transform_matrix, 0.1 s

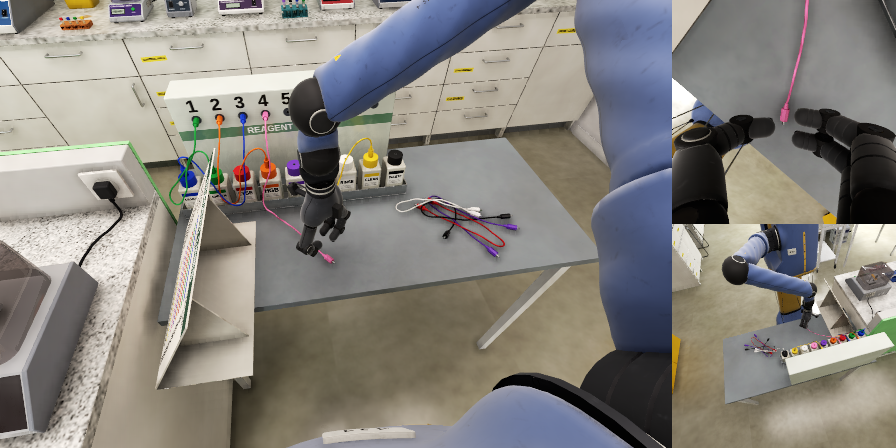R 596 -112 874, -1 0 -100, 64 -77 -1, 21, tips 0 -22 159, 15 21 160, -15 21 160. Base. Camera 131 -25 1508, 62 -16 -77, -25 -97 0
matrix: 0.770 0.638 -0.008 0.596 0.638 -0.770 0.003 -0.112 -0.004 -0.008 -1.000 0.874; gripper: 0.021; thumb: 0.000 -0.022 0.159; index: 0.015 0.021 0.160; middle: -0.015 0.021 0.160
base: 0.000 0.000 0.000

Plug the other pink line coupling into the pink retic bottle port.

matrix: 0.754 0.657 -0.009 0.593 0.657 -0.754 0.004 -0.111 -0.004 -0.009 -1.000 0.848; gripper: 0.020
